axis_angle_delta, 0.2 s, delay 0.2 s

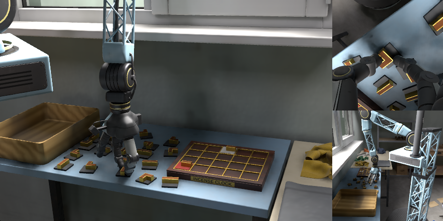R 429 129 29, 0 -2 -100, -3 100 -2, 20, tips 0 -23 175, 30 116 164, 0 20 177, -30 116 164. Camera -61 -992 624, 47 82 -33, 86 -51 -3

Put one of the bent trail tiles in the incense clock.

position: 1.5 0.0 3.0; rotation: 0.55 -0.65 -0.53 0.4; gripper: 0.5; thumb: 0.0 0.7 -0.2; index: 0.0 -1.2 0.8; middle: 0.0 -0.9 -0.2; ring: 0.0 -1.2 0.8
